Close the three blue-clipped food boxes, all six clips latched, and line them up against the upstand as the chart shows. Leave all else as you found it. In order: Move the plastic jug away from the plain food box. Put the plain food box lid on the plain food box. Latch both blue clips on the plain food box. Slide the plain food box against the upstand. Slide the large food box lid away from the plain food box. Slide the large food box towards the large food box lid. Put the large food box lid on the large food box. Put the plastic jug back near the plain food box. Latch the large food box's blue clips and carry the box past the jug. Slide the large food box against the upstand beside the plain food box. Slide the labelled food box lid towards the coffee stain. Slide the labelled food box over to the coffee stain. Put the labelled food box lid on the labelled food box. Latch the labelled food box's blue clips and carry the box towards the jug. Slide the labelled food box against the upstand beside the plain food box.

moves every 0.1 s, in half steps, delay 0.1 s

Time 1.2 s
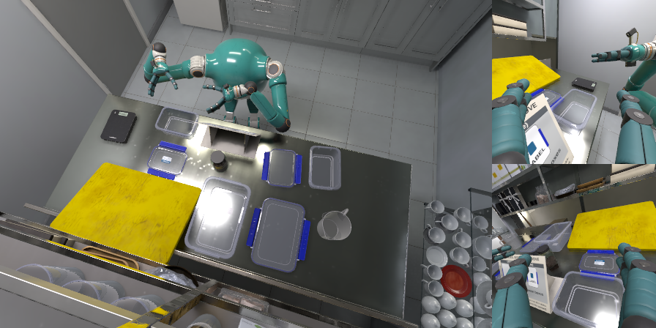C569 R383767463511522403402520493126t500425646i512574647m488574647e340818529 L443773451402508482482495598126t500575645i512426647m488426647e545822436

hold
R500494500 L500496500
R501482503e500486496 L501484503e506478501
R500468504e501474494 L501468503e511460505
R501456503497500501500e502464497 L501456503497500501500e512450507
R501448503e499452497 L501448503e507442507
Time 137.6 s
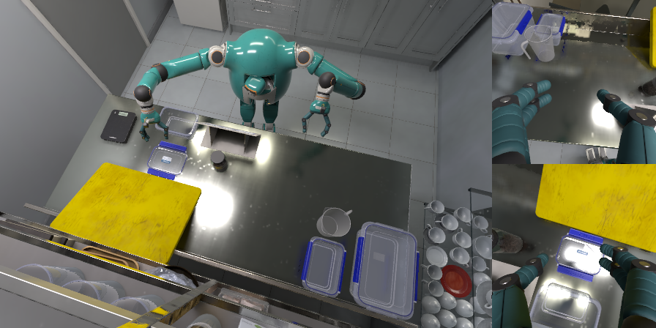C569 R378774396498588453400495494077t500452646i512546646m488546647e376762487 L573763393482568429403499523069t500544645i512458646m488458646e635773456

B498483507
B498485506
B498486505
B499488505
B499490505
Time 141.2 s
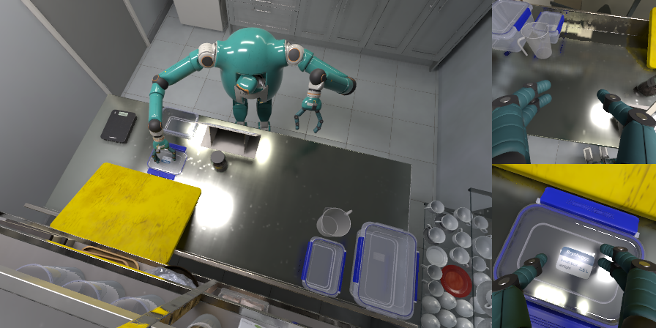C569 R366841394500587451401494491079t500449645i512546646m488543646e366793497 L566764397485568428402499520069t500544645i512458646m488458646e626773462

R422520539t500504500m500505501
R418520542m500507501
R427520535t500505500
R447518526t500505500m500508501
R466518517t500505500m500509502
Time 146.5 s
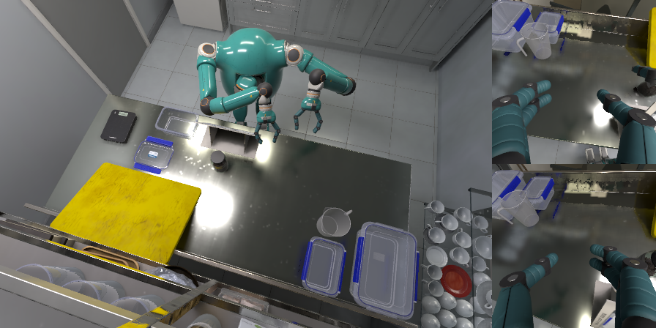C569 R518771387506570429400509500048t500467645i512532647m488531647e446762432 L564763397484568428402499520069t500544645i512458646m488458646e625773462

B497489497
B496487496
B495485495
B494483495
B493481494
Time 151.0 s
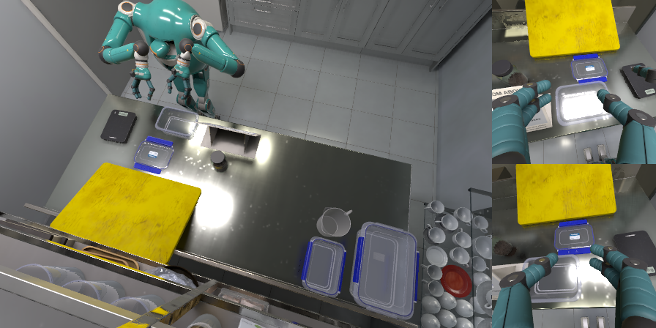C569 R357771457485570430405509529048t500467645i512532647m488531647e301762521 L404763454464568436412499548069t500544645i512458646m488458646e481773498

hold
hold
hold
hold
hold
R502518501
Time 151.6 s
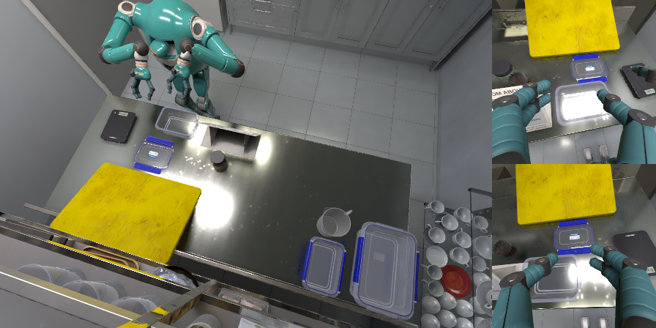C569 R357771457485570430405509529048t500467645i512532647m488531647e301762521 L404763454464568436412499548069t500544645i512458646m488458646e481773498

R504542500
R504574500
R506600501499498502500e491558506
R509616501
R509616501499500502500
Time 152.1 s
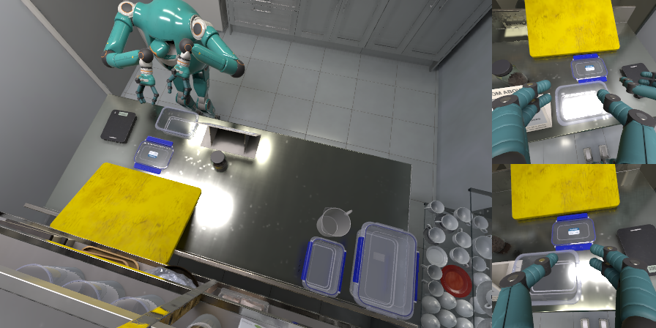C569 R358790457485570430405508529048t500467645i512532647m488531647e300775522 L404763454464568436412499548069t500544645i512458646m488458646e481773498

R510618504e506588520
R510616504499498502500e515606530
R509608501e521612539
R507596500e528604543
R505572499e524578538
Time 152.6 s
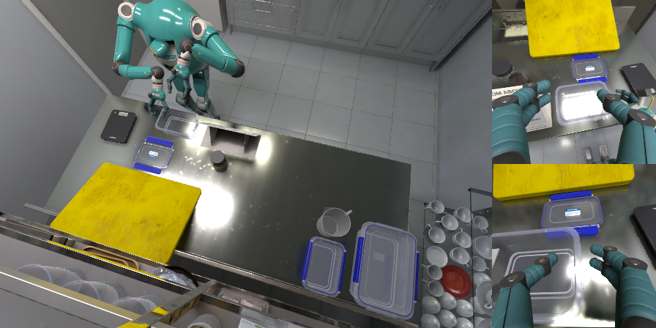C569 R360821458484569430404507528048t500467645i512532647m488531647e305802531 L404763454464568436412499548069t500544645i512458646m488458646e481773498

R505554499e521554531
R505536499e515534521
R504522500e511522513
hold
R500502500
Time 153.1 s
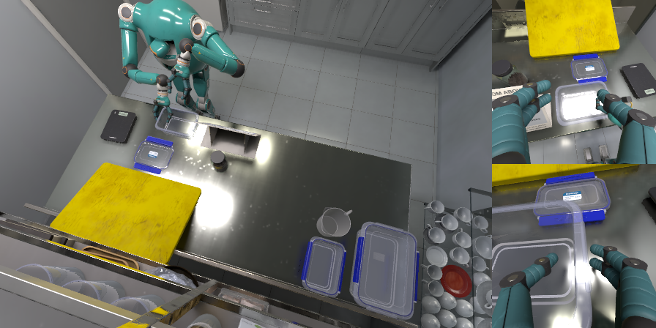C569 R362832457484569430404507528048t500467645i512532647m488531647e309811536 L404763454464568436412499548069t500544645i512458646m488458646e481773498

hold
hold
Rt500504500i500495500m500495500
Rt500505500
Rt500505500i500495500m500495500
Rt500505500i500495500m500494500
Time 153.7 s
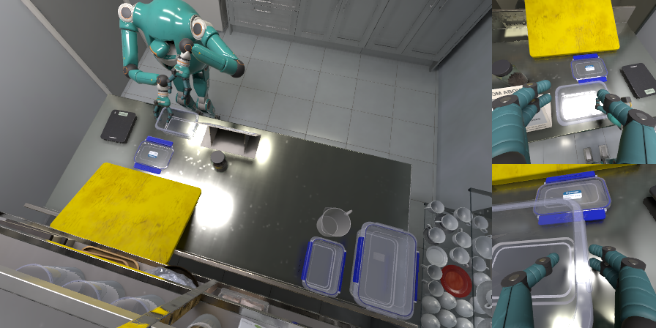C569 R362832457484569430404507528040t500471645i512528647m488528647e309811536 L404763454464568436412499548069t500544645i512458646m488458646e481773498

Rt500505500i500495500m500495500
Rt500505500i500495500m500494500
Rt500505500i500495500m500494500
Rt500505500i500495500m500494500
Rt500505500i500495500m500494500
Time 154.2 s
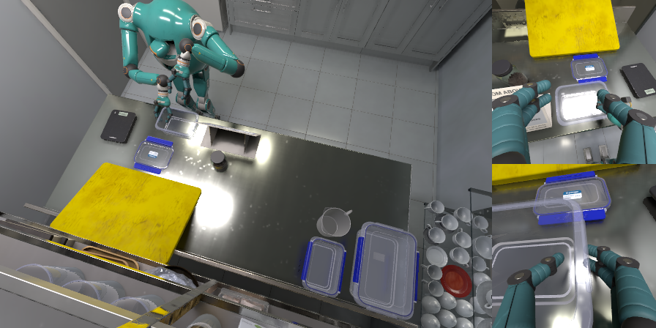C569 R362832457484569430404507528025t500478645i512521647m488519647e309811536 L404763454464568436412499548069t500544645i512458646m488458646e481773498

Rt500505500i500495500m500494500
Rt500505500i500495500m500494500
Rt500505500i500495500m500494500
Rt500505500i500494500m500494500
Rt500505500i500494500m500494500
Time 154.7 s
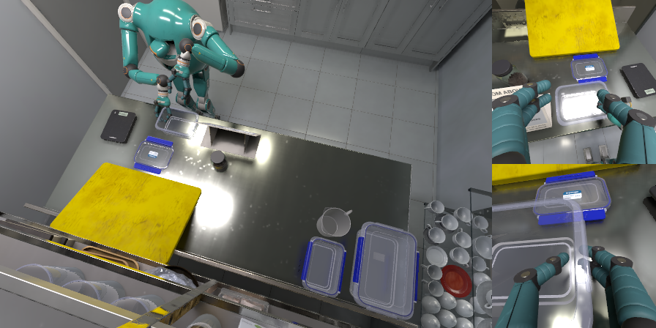C569 R362832457484569430404507528010t500486645i512514647m488511647e309811536 L404763454464568436412499548069t500544645i512458646m488458646e481773498

Rt500505500i500494500m500499500
Rt500505500i500494500m500500499
Rt500501500i500497500m500498499
Rt500508496i500494497m500491497
Rt500516491i500487493m500484494
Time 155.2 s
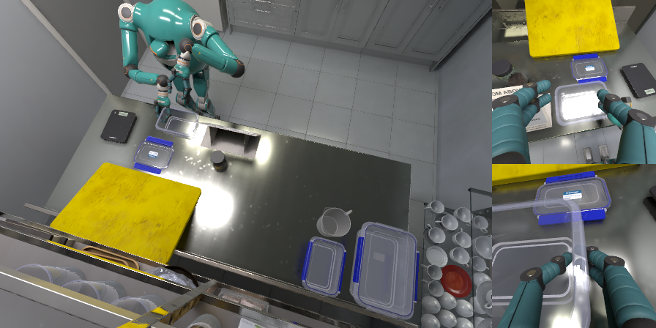C569 R362832457484569430404507528000t500491645i512507647m488507647e309811536 L404763454464568436412499548069t500544645i512458646m488458646e481773498

Rt500523486i500482490m500481490
Rt500522487i500484491m500482491
R498500499i500483492m500481491
R489498503
R477498507e488518516
R457498513e483536532
R442498518e476544544
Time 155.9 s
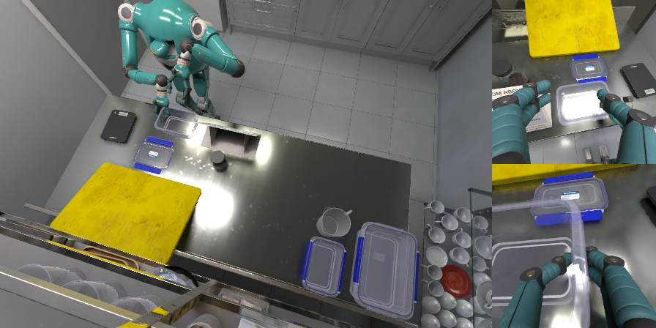C569 R358832458484569430404507528000t500492645i512506646m488506647e306815539 L404763454464568436412499548069t500544645i512458646m488458646e481773498

R435498519e475546548
R436498517e472536542
R451500515
R469498509
R486500503
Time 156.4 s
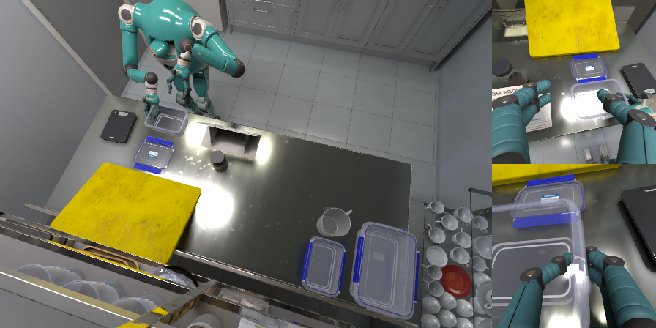C569 R342832463484569429404507528000t500492645i512506646m488506647e299823548 L404763454464568436412499548069t500544645i512458646m488458646e481773498

hold
R500500500
hold
Rt500517491i500488494m500485493
Rt500506497i500496498m500495498
Rt500499500i500501500m500501500
Rt500498500i500502500m500502500
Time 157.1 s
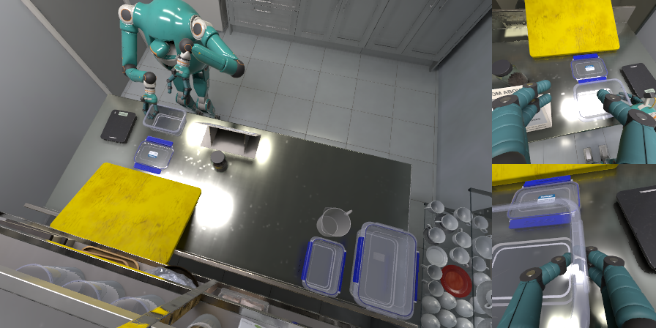C569 R341832463484569430404507528000t500491645i512506646m488506647e299823549 L404763454464568436412499548069t500544645i512458646m488458646e481773498

Rt500497500i500503500m500503500
Rt500497500i500504500m500504500
Rt500488500i500513500m500513500
Rt500480500i500520500m500520500
Rt500484500
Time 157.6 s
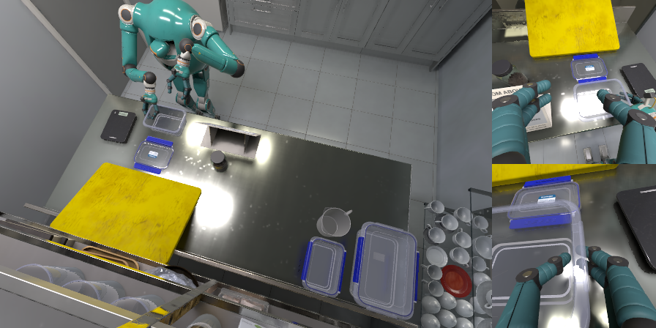C569 R341832463484569429404507528017t500482645i512515646m488516647e299823549 L404763454464568436412499548069t500544645i512458646m488458646e481773498

Ri500511500
hold
Rm500502500
hold
hold
R497494501t500498500i500502500m500503500
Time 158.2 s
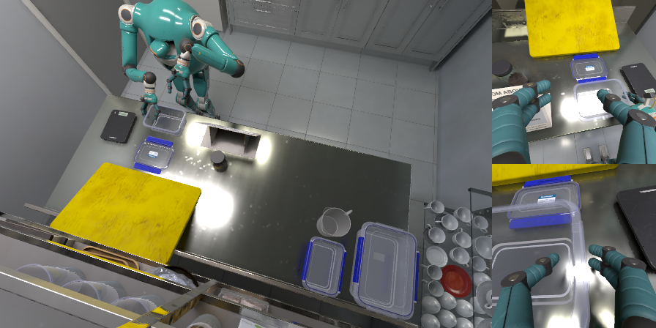C569 R341832463484569429404507528044t500469645i512530647m488530647e299823549 L404763454464568436412499548069t500544645i512458646m488458646e481773498

R497484501
R497466501
R497450501
R494430499e499468471 L499502497
R491416495499500497500e496460465 L495506492
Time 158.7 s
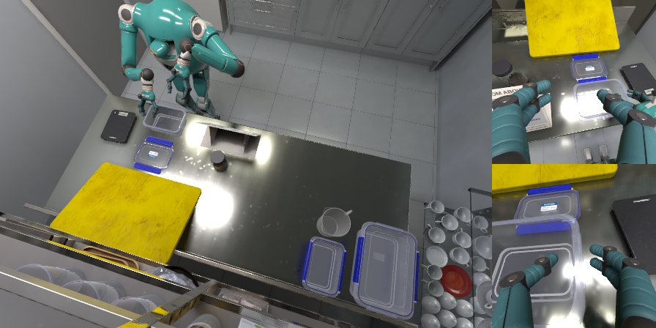C569 R340821463484569429404507528047t500467645i512531647m488532647e299819545 L404763454464568436412499548069t500544645i512458646m488458646e481773498

R490420482498496496500e496460467 L486518477504500500500
R489436468498492496500t500496500i500505500m500504500e493466473 L475532461506500501500
R485458451494488494500t500489500i500512500m500511500e487474483 L463546442508498502500
R481478439492484490500 L453558427512498503500
R478488433490482489500i500507500 L448562419512498503500
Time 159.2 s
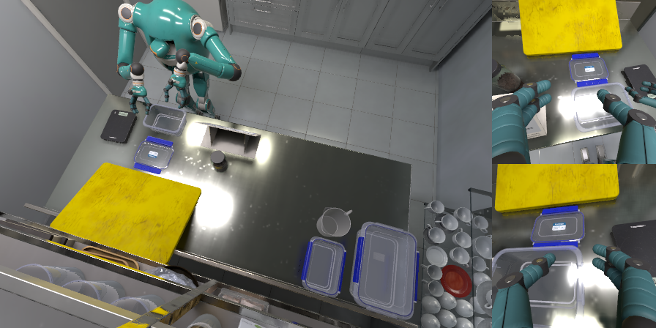C569 R337806453495567426403514519064t500459645i512540647m488540647e296811539 L396773441464572441412494546069t500544645i512458646m488458646e473778493

R477490430490482489500 L445564417511498505500
R478494428490480489500 L446566416511498505500
R478494428490480489500e483482494 L446566416512498503500
R478494428490482489500e485478491 L446568416512498503500
R479494431490482489500e493476489 L448566417510498504500
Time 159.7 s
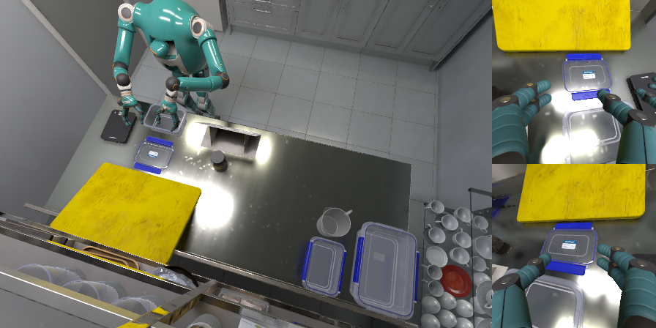C569 R331803433515560421403524500069t500456645i512543647m488543647e292806537 L381792418462578450411485544069t500544645i512458646m488458646e454784486

R482498437490484489500e498478487 L454558425508498502500
R485496448492486490500 L462546439508498502500
R489500465494490494500 L472532457505498503500
R492496479495494497500 L483518473
R498500492 L493508489500500500500
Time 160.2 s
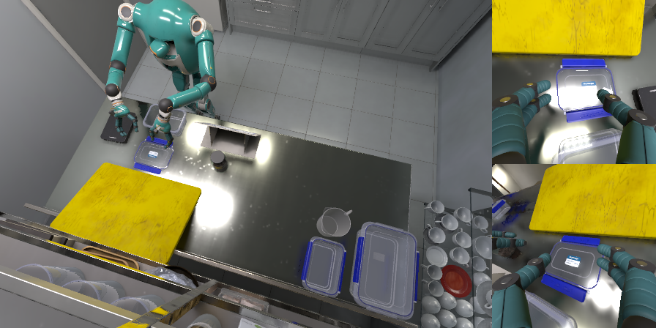C569 R327802421528553420406531488069t500456645i512543647m488543647e292800534 L372804403461580455411480541069t500544645i512458646m488458646e439783483

hold
hold
hold
hold
R499518495 L498516496
R496540491 L494536491
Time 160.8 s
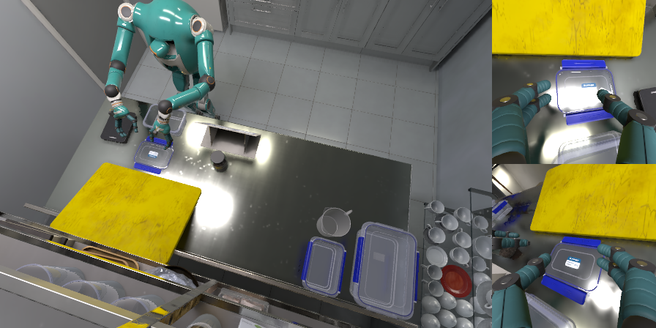C569 R327804420528553420406530487069t500456645i512543647m488543647e293801534 L372805402461580455411480541069t500544645i512458646m488458646e438783483

R494572487 L489568487500498500500
R493592484 L489586484
R495602485 L491600488
R497598489 L496596491
R497582493 L499584495
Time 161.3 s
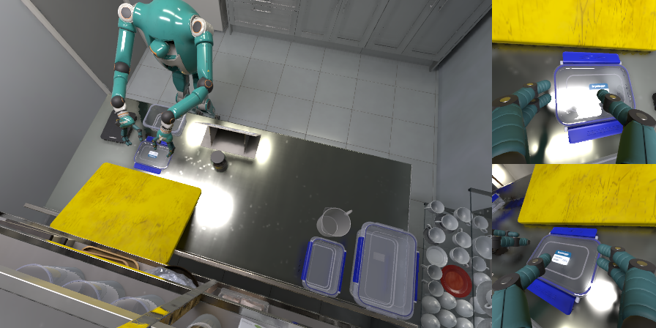C569 R326828416528553420406531487069t500456645i512543647m488543647e297808536 L369828399462581455411480540069t500544645i512458646m488458646e433792486

R498562496 L498562496
R498538499 L499538497
R500524500 L500522500e502502501
hold
hold
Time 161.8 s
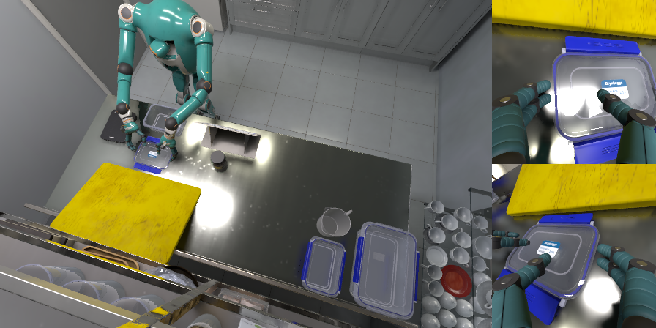C569 R326838416528553420406531488069t500456645i512543647m488543647e300810537 L369838398462580454411480540069t500544645i512458646m488458646e432795487

L500500500
hold
R500500500 L500502500
R500504500 L500504500
R500508500 L500508500
hold
Lm500499501
hold
